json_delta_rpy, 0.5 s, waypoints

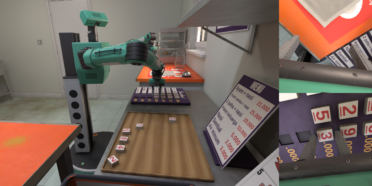R 520 -176 49, -1 0 -100, 99 -12 -1, 40. L 520 242 254, 0 -1 -100, 56 -83 0, 110. Base. Camera 376 -1247 424, 2 95 -32, 100 -2 -2

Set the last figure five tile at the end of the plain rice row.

{"right": {"position": {"x": -31.4, "y": -59.3, "z": 20.0}, "rotation": {"roll": -0.2, "pitch": -0.1, "yaw": -9.0}}, "left": {"position": {"x": 0.0, "y": -0.6, "z": 0.5}}, "base": {"forward": 0.1, "left": 0.6, "turn_left": 0.0}}
